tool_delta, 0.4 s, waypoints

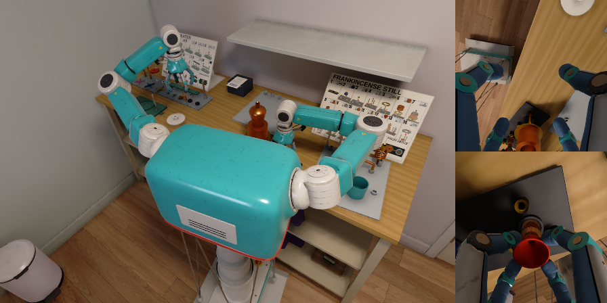R 168 851 849, -1 100 0, -42 0 -91, 35, tips 0 -23 123, 24 0 123, 0 25 123, -24 0 123. L -250 621 1063, 0 100 0, -51 0 86, 80, tips 0 47 123, 47 0 123, 0 -46 123, -47 0 123. Base. Camera 1798, -5 70 71, 100 8 0

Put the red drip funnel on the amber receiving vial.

R500500496500500500511t500493500i507500500m500507500r493500500 L500500500500500500501t500500500i500500500m500500500r500500500 B500500500
